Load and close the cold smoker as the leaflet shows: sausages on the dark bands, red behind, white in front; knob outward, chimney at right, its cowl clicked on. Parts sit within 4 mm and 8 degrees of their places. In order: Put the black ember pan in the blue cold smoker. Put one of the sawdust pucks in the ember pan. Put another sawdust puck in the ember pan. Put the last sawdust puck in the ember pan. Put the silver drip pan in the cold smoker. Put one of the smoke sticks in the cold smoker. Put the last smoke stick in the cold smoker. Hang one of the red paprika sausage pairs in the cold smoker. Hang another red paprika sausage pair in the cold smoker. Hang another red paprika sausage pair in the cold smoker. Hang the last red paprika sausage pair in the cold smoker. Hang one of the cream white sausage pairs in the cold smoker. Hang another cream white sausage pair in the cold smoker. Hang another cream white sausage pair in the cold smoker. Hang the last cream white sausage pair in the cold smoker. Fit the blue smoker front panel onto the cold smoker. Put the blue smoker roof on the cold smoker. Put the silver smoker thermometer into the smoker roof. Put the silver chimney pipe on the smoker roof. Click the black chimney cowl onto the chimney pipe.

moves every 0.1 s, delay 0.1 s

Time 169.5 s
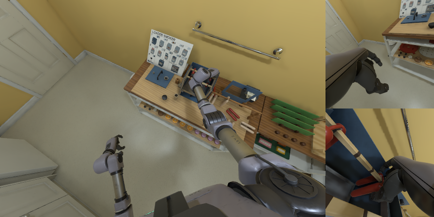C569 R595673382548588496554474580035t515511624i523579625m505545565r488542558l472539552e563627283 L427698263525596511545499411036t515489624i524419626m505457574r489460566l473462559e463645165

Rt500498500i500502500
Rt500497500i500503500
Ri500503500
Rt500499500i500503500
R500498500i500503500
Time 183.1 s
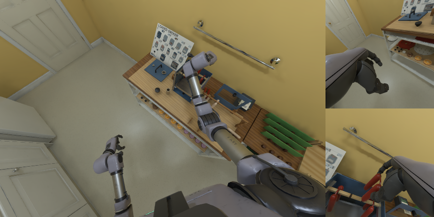C569 R570645388513595529570470564034t515510625i523576626m505544568r488541560l473539555e558633281 L428703262525596512546499411036t515489624i524419626m505457574r489460566l473462559e466650163

R501506505492508502500r500501498l500501498
R501508504492508502500m500501498
R501515503493507501500m500501498l500501498
R501523502495505501500r500500499
R501531501497503501500
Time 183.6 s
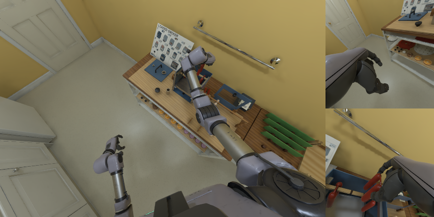C569 R571653390513598514580481557034t515511624i523576626m505545565r488542558l472540552e554625289 L428703262525596512546499411036t515489624i524419626m505457574r489460566l473462559e466650163

R500536501
R500539500
R500538499
R500533500
R500528500
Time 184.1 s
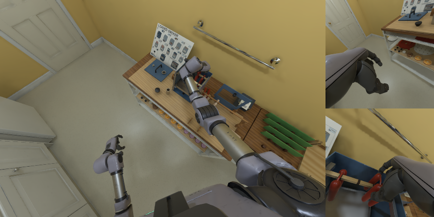C569 R571673390513598512581482556034t515511624i523576626m505545565r488542558l472540552e553626288 L428703262525596512546499411036t515489624i524419626m505457574r489460566l473462559e466650163

R500520500
R500515500
R500508500
hold
hold
